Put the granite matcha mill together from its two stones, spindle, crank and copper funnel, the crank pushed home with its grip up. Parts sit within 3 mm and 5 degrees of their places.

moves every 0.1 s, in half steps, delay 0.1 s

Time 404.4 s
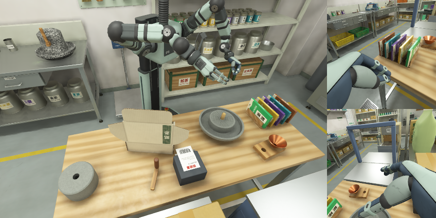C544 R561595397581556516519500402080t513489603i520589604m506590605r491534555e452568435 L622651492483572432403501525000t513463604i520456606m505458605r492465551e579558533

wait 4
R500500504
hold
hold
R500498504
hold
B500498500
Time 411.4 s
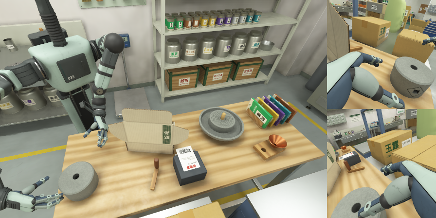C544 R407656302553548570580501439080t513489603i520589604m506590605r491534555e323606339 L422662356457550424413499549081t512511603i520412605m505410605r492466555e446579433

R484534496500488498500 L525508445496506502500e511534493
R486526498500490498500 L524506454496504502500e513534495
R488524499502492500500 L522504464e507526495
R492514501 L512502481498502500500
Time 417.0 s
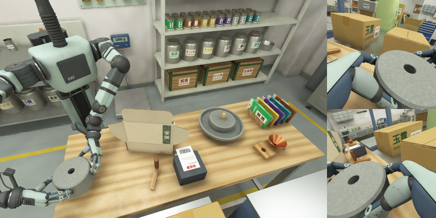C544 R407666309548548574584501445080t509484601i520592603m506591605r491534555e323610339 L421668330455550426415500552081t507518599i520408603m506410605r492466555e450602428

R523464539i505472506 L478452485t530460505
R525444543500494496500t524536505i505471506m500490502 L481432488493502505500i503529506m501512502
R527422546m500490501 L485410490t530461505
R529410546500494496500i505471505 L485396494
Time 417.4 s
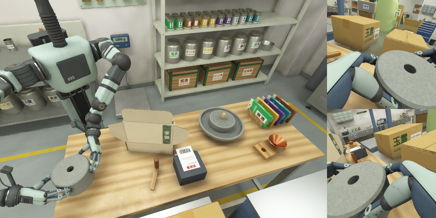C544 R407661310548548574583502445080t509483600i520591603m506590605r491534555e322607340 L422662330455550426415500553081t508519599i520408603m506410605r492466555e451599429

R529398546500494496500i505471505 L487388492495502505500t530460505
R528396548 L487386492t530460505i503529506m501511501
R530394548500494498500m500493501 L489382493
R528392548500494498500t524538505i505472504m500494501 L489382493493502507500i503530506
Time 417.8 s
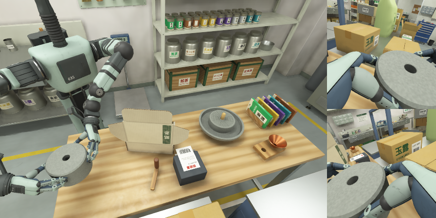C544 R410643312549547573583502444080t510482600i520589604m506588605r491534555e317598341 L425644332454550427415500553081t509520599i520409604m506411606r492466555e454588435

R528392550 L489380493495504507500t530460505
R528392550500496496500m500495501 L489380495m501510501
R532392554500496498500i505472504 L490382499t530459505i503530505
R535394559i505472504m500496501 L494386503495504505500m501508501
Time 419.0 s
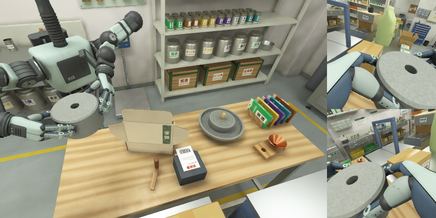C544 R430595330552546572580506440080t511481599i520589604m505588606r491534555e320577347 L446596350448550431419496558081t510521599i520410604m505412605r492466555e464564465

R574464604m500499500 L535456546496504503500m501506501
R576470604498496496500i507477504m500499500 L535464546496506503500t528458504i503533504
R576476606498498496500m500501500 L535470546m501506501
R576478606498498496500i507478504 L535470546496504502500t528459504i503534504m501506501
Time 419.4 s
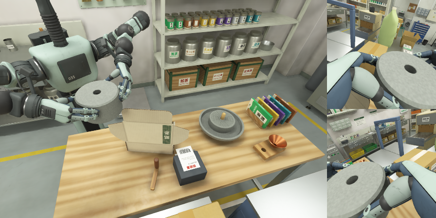C544 R444592343553546572578507438080t511481600i520589604m505588605r491534555e328572348 L460593363446550432420494560081t510519599i520408603m505411605r492466555e471567480

R576480606t524538506 L535472546498504502500
R576480608498498498500i507479504 L535472546496504502500t528460504i502536504
R576478608m500501500 L535472546496506502500
R576478606500498496500i507479504 L535472546t528461505i502536505
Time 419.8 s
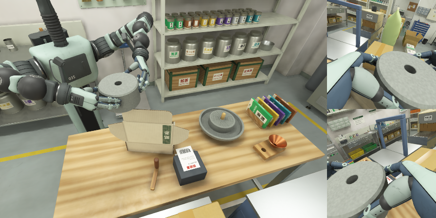C544 R458592356554546570577508436080t511481600i521590604m505589605r491534555e339567350 L475593376444550434421493561081t510519600i521408603m505410605r492466555e474571493

R576478604i507480504 L533472544496504500500
R574478604501498494500 L531474542498506500500t527462505i502535505
R572480603500500496500t524538505 L529476542
R572482603i506481504 L529480544496506500500m501508502e504516515
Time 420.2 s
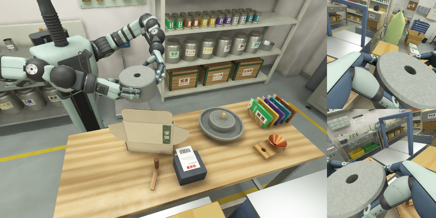C544 R473593370555546570576509435080t511482600i521590604m505590606r491534555e353564354 L490592389443550435422491562081t509519599i521408603m505410605r492466555e475575504

R570492601501498494500 L527492542496508500500t527462505i501535505
R567508597t524538505i506481504 L524506537498508500500
R558522590501500494500i506481504 L515522528
R551532581503500494500i506482504 L508532519498506498500t527463505i501536504
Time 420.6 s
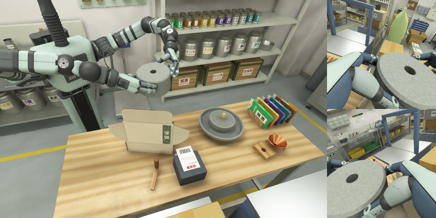C544 R487598383555547569575510434080t511482600i521590604m505590606r491534555e368564360 L504597402441549436423491563081t509519599i521409603m505410605r492466555e476581510

R544534572e569532526 L498536514
R538532567t525538504i506482504e565534526 L495534509498506500500
R533524564501500494500i506482504e557528527 L489526505
R531516562i506482504 L486520502t527464505
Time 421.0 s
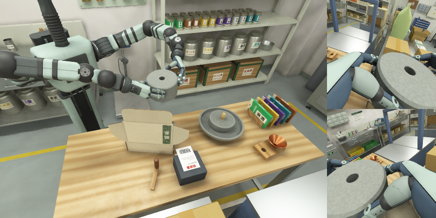C544 R494611390556546569574510433080t511483601i521591603m505590605r491534555e378570363 L512610410440549437424490564081t509519599i521409603m505410605r492466555e476587514

R528508556t526538504i506482504 L482512498498506498500m501509501
R522502551t526537504i506482504 L479506491
R517488544i506482504 L472492485498506500500
R510478537t526536504i506482504 Lt526465506m501509502
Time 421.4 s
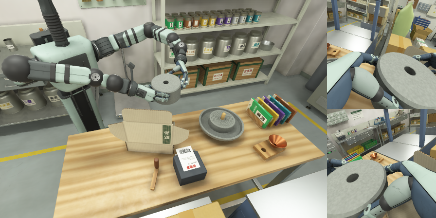C544 R498618394556547568573510433080t511483600i520591603m505590605r491534555e384574365 L516617414440550437424490565081t509519599i520409603m505410605r492466555e477590515

Ri506482504
R508472535503498494500t526535504i506482504
Ri506482504
Rt526534504 Lt526465506i501535504
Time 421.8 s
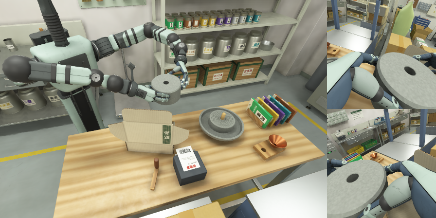C544 R498618395556547568573510433080t512483600i520591603m505590605r491534555e384574365 L516617414440550437424490565081t509519599i520409603m505410605r492466555e477590515

Ri506483504 Lm502510501
Rt526533504i506483504 B502505499
Ri506483504 Lt527466506 B505512496
Rt527532504i506483504 B508521493
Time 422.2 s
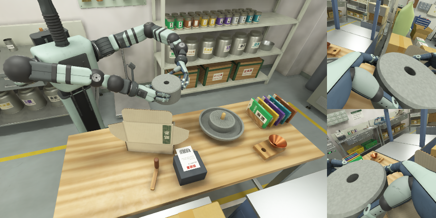C544 R499618395556546568573510433080t511483600i520591603m505590605r491534555e385574366 L516617414440550438424489565081t508519599i520409603m505410605r492466555e478590515

R516476538i506483504 B511530491
Rt526531504i506483504 B513537488
Ri506483504 B516543486
Rt526530505i506483504 B518549485
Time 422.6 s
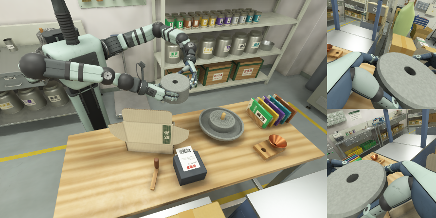C544 R510618397558547567571510431080t512482600i520591603m505590605r491534555e394574371 L529618416438550440427489567081t508519599i520409604m505410605r492466555e491590518

Lm503509502 B520554483
Rt525530505i506484504 Li501534505 B521556482
Lt527466506 B522557482
Rt524531505 B522558481
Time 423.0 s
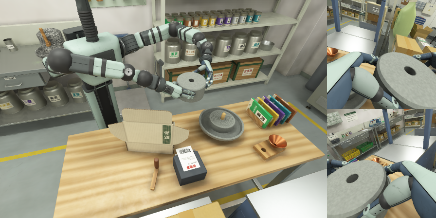C544 R530618401562547563567510427080t512481600i520590604m505590605r491534555e412574380 L549618418434549443430489571081t509520599i520409604m505410605r492466555e516590522

Li501534504 B522557481
Rt523532505i507485503 Lm502509501 B521555482
Lt527466506 B520551484
B518546486
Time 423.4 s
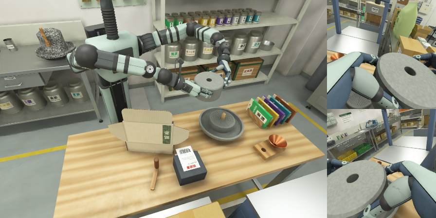C544 R550618403565547560563510423080t511482600i520591604m505590605r491534555e431574389 L570618419431549447434489575081t509520599i520409604m505410605r492466555e543590525

Ri507485503 Li501535504 B515540487
Rt524531505 B512533489
B509526492
Rt524530505 Lt528467506 B506518495
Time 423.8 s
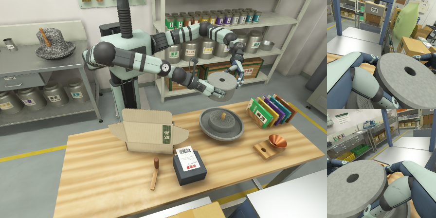C544 R564618404567547557560510421080t511482600i520591603m505590605r491534555e445574395 L585618420429549449437489577081t509520599i520409604m505410605r492466555e563590526

Ri507485503 B503509497
hold
hold
Rt524529505i508485503 Lt528466506
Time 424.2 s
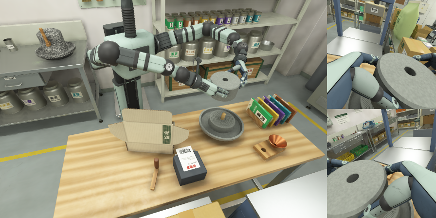C544 R566618404568547557559510420080t511482600i520591603m505590605r491534555e449574397 L587617420429550450438489577081t509520599i520409604m505411605r492466555e568590527

L461476487496506500500
Rt524529505i508486503 L465478488
hold
Rt524528505i508486503
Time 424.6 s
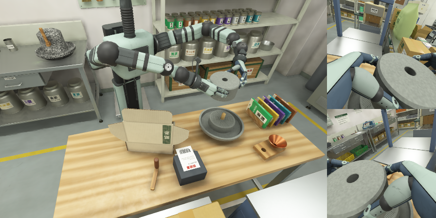C544 R566618404568547557560510420080t511482600i520591603m505590605r491534555e449574397 L587618420429549450438490577081t509520599i520409604m505411605r492466555e568590527

Ri508486503
Ri508486503
Ri508486503 Lm503508501
Rt524527505i508486503
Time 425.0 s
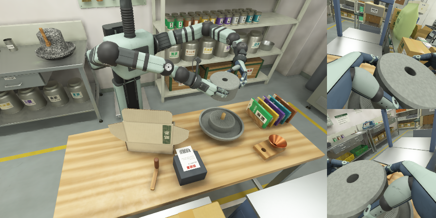C544 R566618404568547557559510420080t511482600i520591603m505590605r491534555e449574397 L587617420429549450438490577081t509520599i520409604m505411605r492466555e568590527

R516476532i508486503 L461478485
R519488528i508486503 L464490484496506500500
R521504527499498494500i508486503 L466508478t528466506m502508501
R523522523498500496500t524526505i508487503 L471526474494506501500
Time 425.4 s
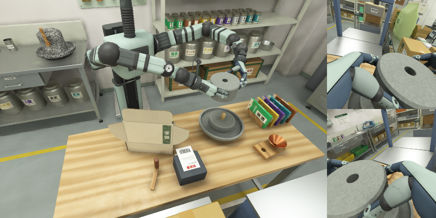C544 R567620404568547557560510420080t511482600i520591604m505590605r491534555e450575397 L588619419429549449438490578081t509520599i520409604m505411605r492466555e568591527

R528530519498500496500 L475536473494508503500
R532532520497498496500i508487503 L477540471494508503500
R532530518497498496500 L477536471492506503500
R530520520497500496500 L476526469492506503500i501534504
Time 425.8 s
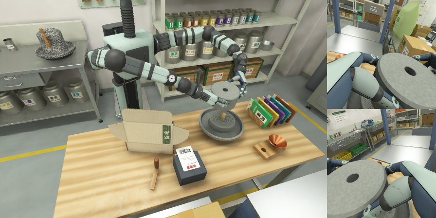C544 R570632401567550555559509420080t512482600i520591603m505590605r491534555e454581397 L591633417428547449439491579081t510520599i520409604m505411605r492466555e570596523

R532510520494500497500 L476516467492508503500
R536494516494500497500t523525505i509487503 L478502465490508503500
R534488516497500496500i509487503 L478492465490506503500
R528482521 L471482470t527465506m502507501
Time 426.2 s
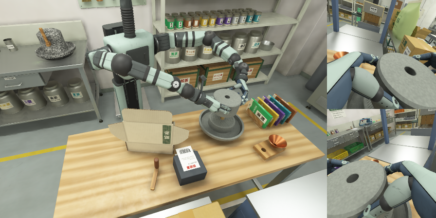C544 R574639398567554551558507418080t511481600i520591604m505590605r491534555e459587398 L595641413426543448440493579081t510520599i520409604m505411605r492466555e571601517

hold
R515472530501498494500i508488503
R514470532
Rt524525505 L458472481
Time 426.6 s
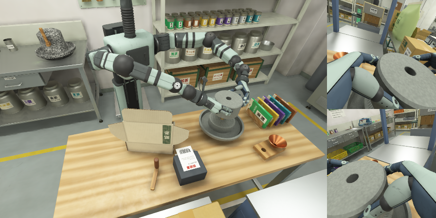C544 R575640397567554551557506418080t511481600i521591604m505590605r491534555e460588399 L596641413426543447440494579081t510520599i520409604m505411605r492466555e571603515

hold
R517478530 L460474479
R517484528501498494500 L460480477
R517490528499498494500 L461488475494506501500
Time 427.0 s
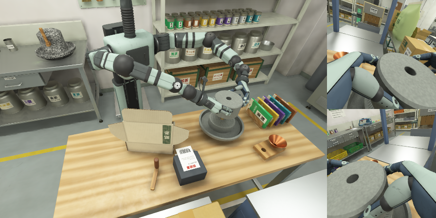C544 R575640397567554551557506418080t511481600i521591604m505590605r491534555e461588399 L596642412426543447440494579081t510520599i520409604m505411605r492466555e571603515

R517494528 L461492475
R519496528i508489503 L462494477494506501500
R517496530t524526505 L462492479
R516496532 L460494479t526464506
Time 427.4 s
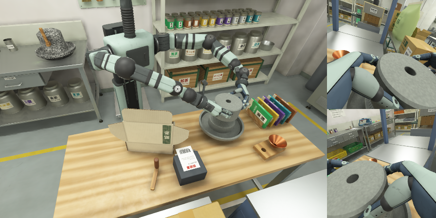C544 R576645396567555550557505418080t511481600i521591604m505590605r491534555e462591399 L597646412426542447440494580081t510520599i520409604m505411605r492466555e571606513

R514496532t525526505i507489502 L458492479
R514494532501498494500 L458492479m503506501
R516494532t525527506 L458492479
R516494532t524527506 L458492479
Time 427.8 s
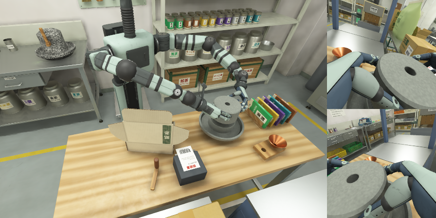C544 R576649396567555550557505418080t511481599i520591604m505590605r491534555e462593399 L597651412426542447440494580081t510520599i520409604m505411605r492466555e571608512

Rt524528506i507490502 Lm502506501
R516478532t524528506
Rt524529506
Rt524530506 L458472479
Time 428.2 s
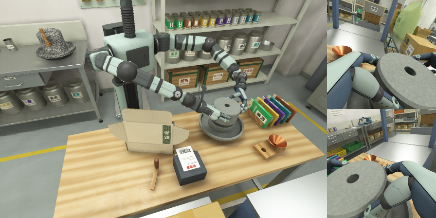C544 R576651396567555550557505418080t510481600i520591603m505590605r491534555e463595399 L597653412426542447440495579081t510520599i520409604m505410605r492466555e571610511

hold
Rt524531506 L458474479t525464506
R517482530 L458478479
R517488530t525532506 L458486479
R516490532500500496500 L458490479
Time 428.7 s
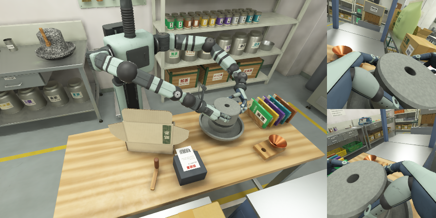C544 R576652396567555550558505418080t510482600i520592603m505590605r491534555e463595399 L597653412426542447440495580081t510520599i520409604m505410605r492466555e571610511

R516490532t525533506i507489503 L458490479496506503500
R516490532 L458488479
R517490530t526534505 L458488477
R518488530t526535505i507488503 L458488477m502507502
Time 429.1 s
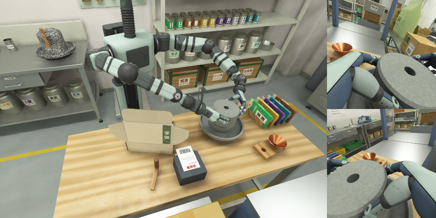C544 R576655397566556550557505418080t510483600i520592603m505590605r491534555e464597400 L597657412426541447440494580081t510520599i520409604m505410605r492466555e571612510

R517492530t526536505 L456490477
R518492530t525537505i506488503 L456490477496506502500
hold
Rt523538504
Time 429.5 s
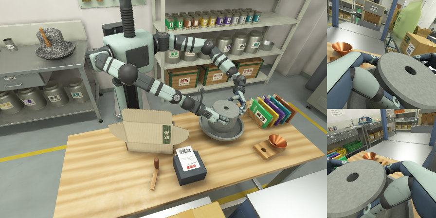C544 R575656396566555550558505419080t513482600i522592603m505590605r491534555e464599400 L597658412426541447440495580081t512520599i521409604m506410605r492466555e571614509

Rt523539504 Li500534504m501507501
R517490530t522539504i504487503 L458488477t522465506
R509490523i504487503 L468488484
R498490514 L479488491
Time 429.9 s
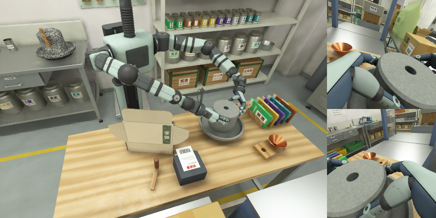C544 R575656396566555551558504419080t513483601i522592603m505590605r491534555e464599400 L597658412426541447440496580081t512520599i521409604m506410605r492466555e570614509

R487490505i503487504 L492488499t520465506i499534504m500507501
R480488496t517535503i501486504 L503486508
R475486487t513531503 L510486513t515467505
R478490485t511525501i500490502 L511490509i498526503m499497500
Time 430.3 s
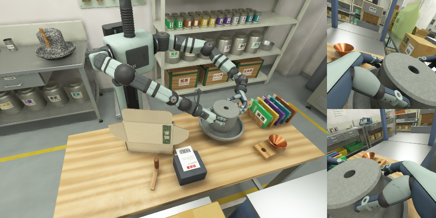C544 R571656395567554551558504419080t524495605i524587605m505590605r491534555e461598397 L600657414425540447441496581080t523510603i521418607m506416606r492466555e570615508

R487494488t507518501i501496501 L502496502t505480502i498519501m499494499
Rt504508500i499503499 Lt502488501i499509500
R500496496t500502501i499507498 Lt499492501i500502500
Rt498499500i497510497 Lt496495501i500496500
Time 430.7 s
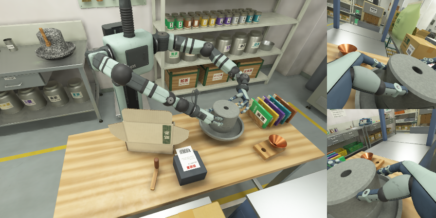C544 R569656394567554551558504419065t529506606i523578607m505590605r491534555e459597395 L602657416425539447442496581064t528499605i520434609m505411605r492466555e570617507

Rt495497500i497510497 Lt494497501i500492499
Rt494494499i498509497 Lt492499500i500489498
Rt493492499 Lt491501500i500487498
Rt489489498 Lt493503499i500488497
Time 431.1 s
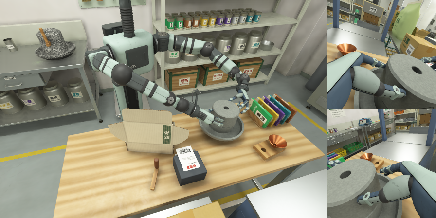C544 R569655393567554551558504419073t524501606i520585606m505590605r491534555e459597395 L602657416424539448442496581069t521500606i519427608m505411605r492466555e570616507

Rt490490498 Lt493504499i500487497
Rt493493498 Lt494505498i501490497
Lt495504499
Lt498505499
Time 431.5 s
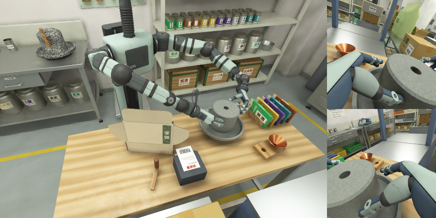C544 R569655393567554550558504418080t513491604i520586605m505590605r491534555e459597395 L601657415424539448442496581080t513505604i520414605m505411605r492466555e570616506

Lt500505499
hold
Lt501502500i500498499
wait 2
R487476494t500502501i501500500m500498500 L503480504
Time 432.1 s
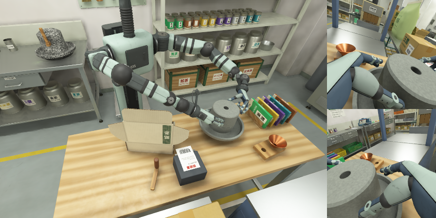C544 R569655393567554550558504418080t513490603i520586605m505590605r491534555e459597395 L601657415424539448442496581081t512511603i520414605m505411605r492466555e570616507

R479454487t500505501i500497500m500494500 L511464509
R477434487t500508501i500493500m500491500 L510452513
R483424492t500510500i500492499m500490500 L509448511
R490422497t500510500m500490500 L505446507
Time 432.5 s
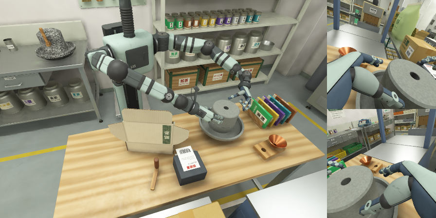C544 R566647391568554550558504418075t513495604i520581607m505584605r491534555e455590394 L604651417424539448442496581081t513511603i520415605m505411605r492466555e570613508

R496424500t500511500i500494499m500489500 L502448504
R498432500t500505500i500497500m500495500 L498452502
R496440500t500505500i500495500m500495500 L496456502
R496450500t500507500i500496500 L496464500
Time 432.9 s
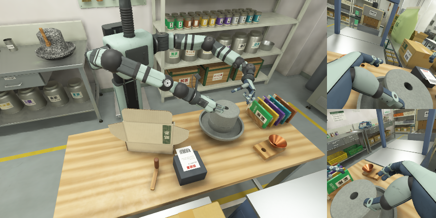C544 R565631391567554551558504418053t513507605i520573605m505572605r491534555e452580395 L605640418424539448442496581081t513511603i520415605m505411605r492466555e571607509

R496460502t500501500i500499500m500499500 L496470500
R498478502t500503500i500498500m500497500 L496482502
Rt500498500i500499500m500499500 L496492502
Ri500499500
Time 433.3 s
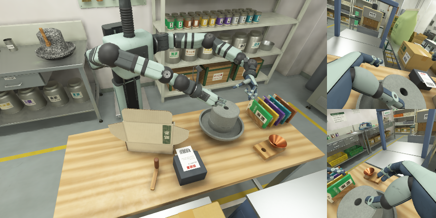C544 R565623391567554551558504418047t513510605i520570605m505570605r491534555e450576397 L605634418424539448442496581081t513511603i520415605m505411605r492466555e571604510

Ri500501500m500501500
hold
hold
R494498499 L494496501
R490500497 L492496501
